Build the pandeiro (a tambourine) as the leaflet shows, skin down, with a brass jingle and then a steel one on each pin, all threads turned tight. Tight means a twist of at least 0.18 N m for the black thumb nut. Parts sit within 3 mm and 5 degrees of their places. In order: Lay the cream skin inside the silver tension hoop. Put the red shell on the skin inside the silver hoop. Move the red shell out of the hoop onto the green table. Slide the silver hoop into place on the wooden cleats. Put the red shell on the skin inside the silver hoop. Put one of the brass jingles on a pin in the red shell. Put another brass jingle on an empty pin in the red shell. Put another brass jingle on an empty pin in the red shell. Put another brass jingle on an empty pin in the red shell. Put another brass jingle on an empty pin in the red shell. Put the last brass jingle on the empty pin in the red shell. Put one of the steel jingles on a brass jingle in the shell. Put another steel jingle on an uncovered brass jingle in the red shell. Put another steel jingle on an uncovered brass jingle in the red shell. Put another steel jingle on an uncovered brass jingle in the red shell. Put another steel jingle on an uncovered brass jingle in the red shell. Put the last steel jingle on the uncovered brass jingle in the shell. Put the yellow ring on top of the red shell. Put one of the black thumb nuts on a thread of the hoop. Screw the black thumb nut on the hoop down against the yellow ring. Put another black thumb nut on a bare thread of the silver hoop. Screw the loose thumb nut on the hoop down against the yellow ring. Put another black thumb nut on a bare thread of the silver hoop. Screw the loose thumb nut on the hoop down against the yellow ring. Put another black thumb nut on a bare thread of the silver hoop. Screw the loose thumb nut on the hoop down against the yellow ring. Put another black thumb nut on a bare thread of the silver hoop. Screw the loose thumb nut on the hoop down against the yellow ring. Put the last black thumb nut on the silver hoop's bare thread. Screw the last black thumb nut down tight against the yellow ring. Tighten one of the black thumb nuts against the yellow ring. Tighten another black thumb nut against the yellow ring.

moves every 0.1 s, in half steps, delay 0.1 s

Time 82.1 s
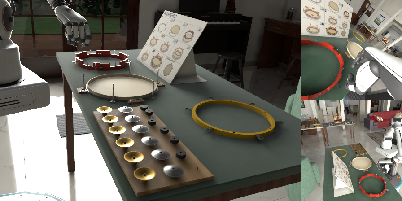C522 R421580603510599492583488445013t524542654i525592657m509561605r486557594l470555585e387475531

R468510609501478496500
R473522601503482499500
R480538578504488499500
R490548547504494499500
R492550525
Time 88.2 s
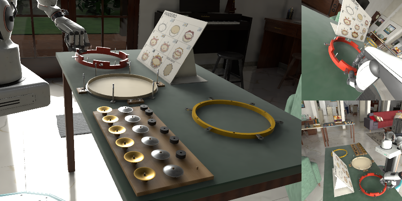C522 R414597632512599494590486459000t524555654i526582656m510564589r486561579l469559572e382505546

R499490496500500494500
R497482497499500491500
R497472497497500491500
R499466497495500488500
R499460497495500488500
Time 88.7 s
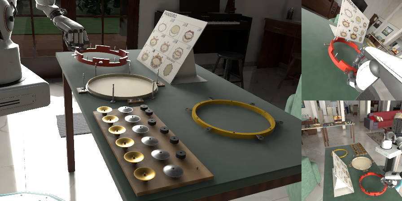C522 R414593632517598492590481460000t524555654i526582657m510564589r486561579l469559572e381506547

R497456497495500490500
R499458496497500491500
R501464496498500493500
R501474496
R501482496
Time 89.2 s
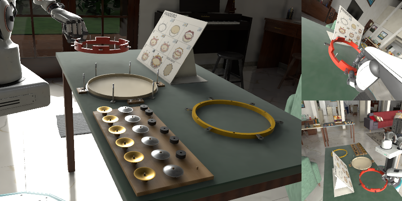C522 R414583632523597490588475460000t524555654i526582657m510564589r486561579l469559572e380506546

R499490496
hold
hold
hold
hold
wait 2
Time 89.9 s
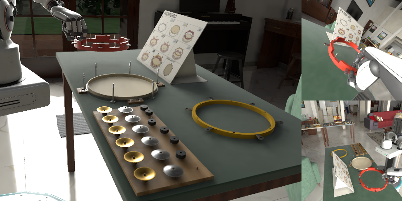C522 R414582632523597489588474460000t524555654i526582657m510564589r486561579l469559572e380505546

hold
R502480494
R503462490499502497500
R511452472501504498500
R522458450501506496500
R530470432501508496500
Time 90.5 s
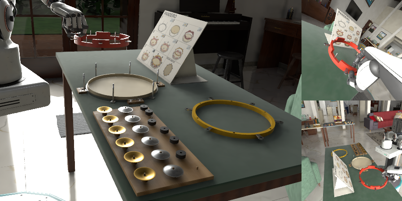C522 R415575628523597489587474459000t524555654i526582657m510564589r486561579l469559572e381495542

R533488420501510498500
R536496417499510497500
R536496417499510497500
R536496419499512497500i503483489
R536496417499512497500
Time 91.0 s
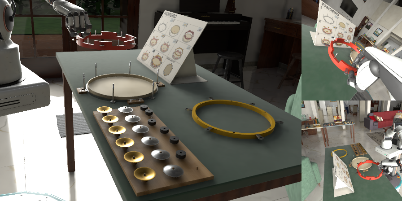C522 R425572607523597489583475451000t524555654i526582657m510564589r486561579l469559572e386474530

R536498419499510497500
R536498417499510497500
R536496417499510497500
R536496417499510497500
R536496419499508497500
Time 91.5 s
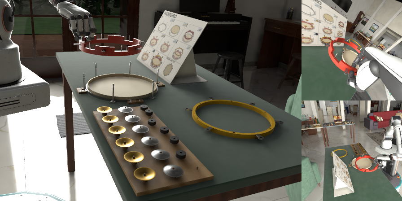C522 R434572585522597489579475443000t524555654i525582657m510564589r486561579l469559572e391462518

R534498418497508497500
R534498418
R536496419
R536496419
R534500423
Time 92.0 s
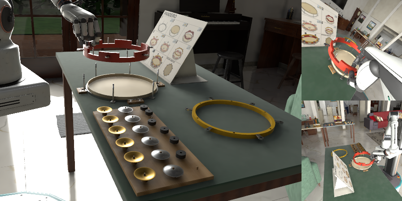C522 R444572563522597488576475440000t524555654i525582657m510564589r486561579l469559572e395453504

R529512434
R522524448
R513528471
R506526487
R501514498499500497500
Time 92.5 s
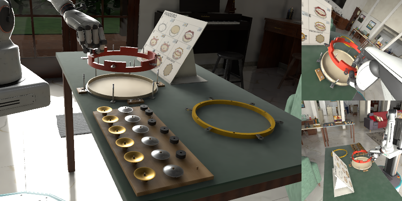C522 R450578549522597487576475440000t524555654i526582657m510564589r486561579l469559572e396452501

hold
hold
hold
hold
hold
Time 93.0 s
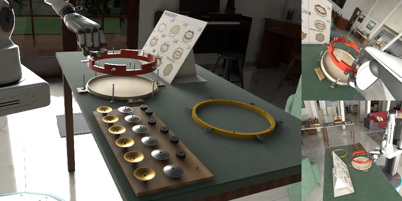C522 R450579550522597487576475440000t524555654i526582657m510564589r486561579l469559572e396452502

hold
R501498498
hold
hold
R501506498
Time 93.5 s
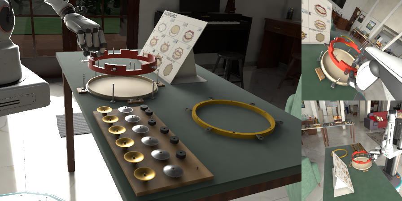C522 R450579550522597487576475440000t524555654i526582657m510564589r486561579l469559572e396452502

R501514498501500498500
R500520500
R500524500t504515493
R501526498501500498500
R499522497
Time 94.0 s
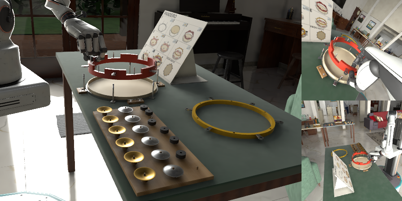C522 R450586550522597487576475440000t524555654i526582657m510564589r486561579l469559572e397454506

R499516497
R501508498
R501502498
hold
hold
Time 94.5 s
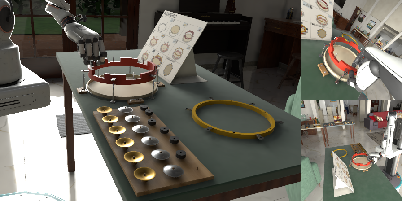C522 R450589550522597488576475440000t524555654i526582657m510564589r486561579l469559572e397455508

hold
R501496496500500500500
R501496496502500501500
R501500496
R501506496
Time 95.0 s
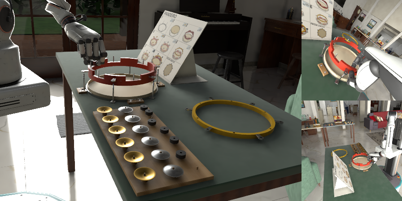C522 R450589550521597489576476440000t524555654i526582657m510564589r486561579l469559572e397455507

R501508496
R501506498
R499504497
R499504497
R501504498
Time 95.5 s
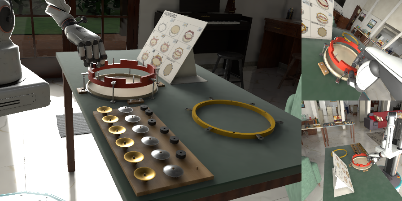C522 R450591550521597489576476440000t524555654i526582657m510564589r486561579l469559572e398456509

R501504498
R501506498
R501508498
R501508498500500500500
R501506496
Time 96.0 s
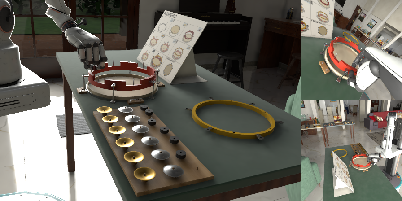C522 R450594550521597489576476440000t524555654i526582657m510564589r486561579l469559572e398457511

R501506498
R501506498500500500500
R501508498
R501508498
R499506497
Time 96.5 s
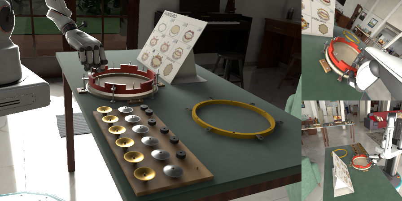C522 R450596550520597489576477440000t524555654i526582657m510564589r486561579l469559572e399458512

R499506497
R501508498
R501508498
R501508498
R501508498
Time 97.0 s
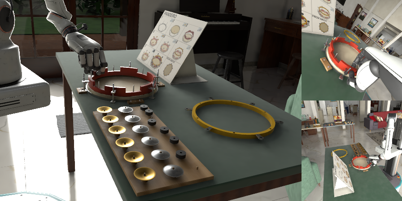C522 R450599550520597489576477440000t524555654i526582657m510564589r486561579l469559572e399460514

R501508498
R501508498
hold
R501496498
hold
R499498496
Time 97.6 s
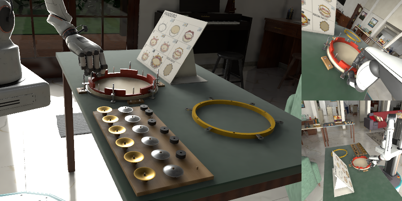C522 R450601550520597489576477440000t524555654i526582657m510564589r486561579l469559572e399461515

hold
hold
R501498498
R501498498500500500500t503513495i503485491
Rt501505498i501493496
Rt500499500i500501500
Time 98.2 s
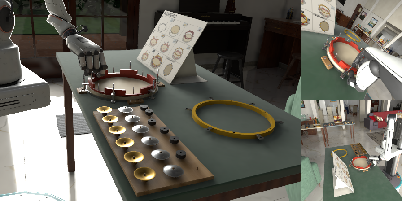C522 R450601550519598489577478440000t524555655i526582657m510564589r486561579l469559572e399460515

Rt500499500
Rt500498500i500502500
Rt500497500i500502500
Rt500494500i499504499m500500501r500500501l500500501
Rt501488501i499509500m500499507r500499502l500499502
Rt500483502i498514500m500497510r500497509l501497508
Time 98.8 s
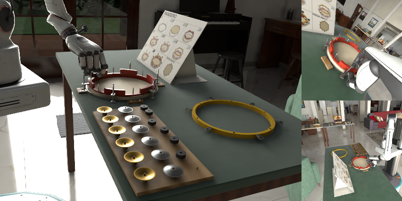C522 R450601550520597489576477440007t524547655i525588656m510563591r486561580l469559573e399460515

Rt499484500i498514500m499498511r500498505l501498505
Rt499490501i499508500m499500509r500496506l502497505
Rt500496500r500497505l501498504
Rt500499499m500501504
Rm500500502r500500503
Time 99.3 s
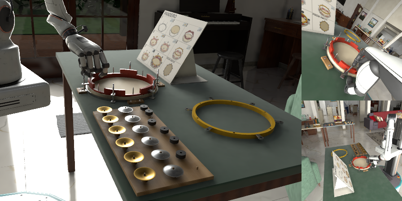C522 R450601550520597489576477440028t523532656i523601657m509562604r486556591l470554582e399461515

Rr500501502l500501502
Rr500501502
Rl500501502
Rr500501502
R501494498
R501480498
R501464496
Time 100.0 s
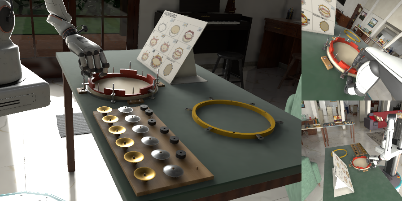C522 R450600550520597489576477440028t523532654i523601657m509562605r486557594l469555585e399460514

R503442490502504501500
R505422478502508501500
R515424446501520503500
R525444412503536505500
R533468389504550508500
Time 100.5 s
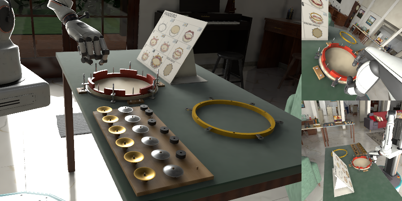C522 R452583542517598489569480431028t523532654i523601657m509562605r486557594l469555585e399450498

R534488378506556508500
R535498375506562506500
R534500370507566504500
R534500370507568504500
R533498372507566504500
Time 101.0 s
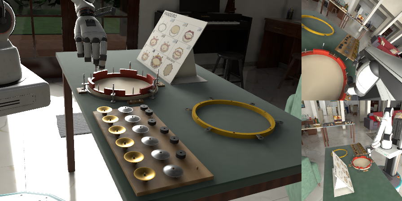C522 R461580509504600492522491403028t523532654i523601657m509562605r486557594l469555585e406446483

R532498376508562502500
R530502377506556500500
R529512386504548499500
R526524397503540499500
R517540424501526498500
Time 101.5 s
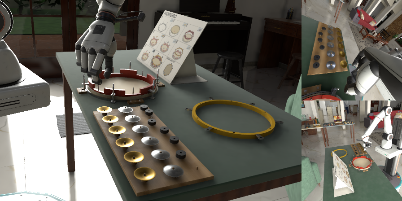C522 R469582477499600500470500404028t523532654i523601657m509562605r486557594l469555585e411445473

R512554449498512499500
R506552475496504499500
R502542488
R499526496
hold
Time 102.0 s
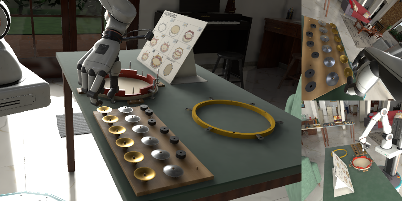C522 R471594467500600500462500408028t523532654i523601657m509562605r486557594l469555585e421449475

hold
hold
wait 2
R497500501
hold
hold
